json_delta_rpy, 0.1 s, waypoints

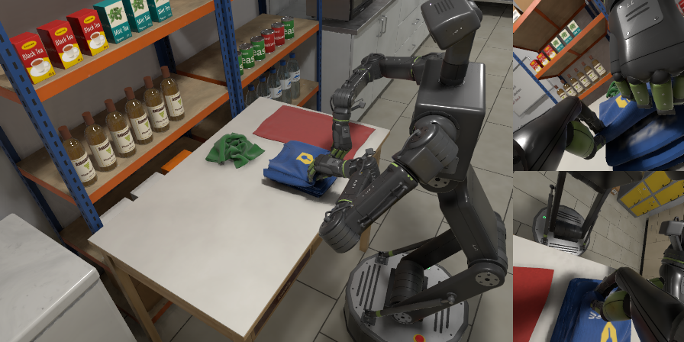R 364 -69 923, 51 -6 -86, -67 60 -44, 3, tips 18 43 124, 20 61 125, 5 61 124, -13 56 121, -27 57 110. L 393 66 921, 53 -10 -84, -83 13 -54, 1, tips 11 -33 123, 22 -48 125, 5 -51 127, -12 -48 122, -28 -48 109. Base. Camera 79 1121 1872, 35 -68 -64, -92 -39 -10

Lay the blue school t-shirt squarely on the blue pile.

{"right": {"position": {"x": -4.1, "y": 0.0, "z": -1.6}, "rotation": {"roll": -0.2, "pitch": -0.7, "yaw": -0.5}, "grip": 0.00, "thumb": {"thumb_x": 2.4, "thumb_y": 31.7, "thumb_z": -17.6}, "index": {"index_x": 0.4, "index_y": -18.3, "index_z": -7.4}, "middle": {"middle_x": 0.3, "middle_y": -8.4, "middle_z": -3.4}, "ring": {"ring_x": 1.0, "ring_y": -4.6, "ring_z": -1.5}, "little": {"little_x": 0.0, "little_y": -0.1, "little_z": 0.0}}, "left": {"position": {"x": -2.5, "y": 0.7, "z": -1.5}, "rotation": {"roll": -0.2, "pitch": -1.0, "yaw": 0.0}, "grip": 0.00, "thumb": {"thumb_x": 7.6, "thumb_y": -32.1, "thumb_z": -14.7}, "index": {"index_x": -2.7, "index_y": 19.2, "index_z": -9.2}, "middle": {"middle_x": -0.6, "middle_y": 13.7, "middle_z": -7.4}, "ring": {"ring_x": 0.2, "ring_y": 0.9, "ring_z": -0.4}, "little": {"little_x": 0.1, "little_y": 0.0, "little_z": 0.0}}, "base": {"forward": -0.2, "left": -0.4, "turn_left": 0.0}}
